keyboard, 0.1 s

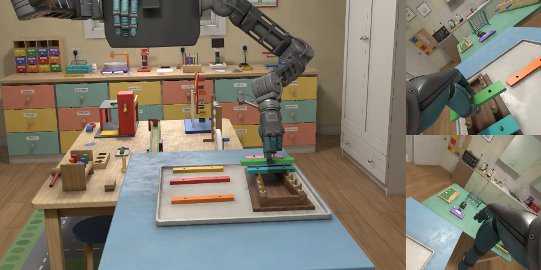R -171 57 1292, 0 100 0, 6 0 -100, 96, tips 15 -12 123, 21 106 124, 4 106 125, -13 107 122. L 180 439 1475, 0 100 -1, -5 1 100, 11, tips 15 -29 124, 15 -64 125, 7 -44 63, -10 -42 56. Camera 555, -1 24 97, 100 2 0

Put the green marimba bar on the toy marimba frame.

L> d7 f5 w6 x11
